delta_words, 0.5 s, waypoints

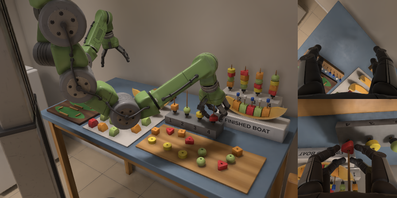R 227 503 877, 25 92 30, -77 0 64, 35, tips 18 -25 146, 18 26 146, -18 12 142, -18 -12 142. L -228 408 1408, 8 98 19, 99 -10 7, 126, tips 18 74 147, 18 -74 147, -18 -74 147, -18 74 147. Base. Camera 583, -3 43 90, 100 8 0

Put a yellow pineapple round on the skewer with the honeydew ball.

R left 1 up 22 near 1 open 1t501499500i500501501m500514504r500486504 L right 0 B500500500
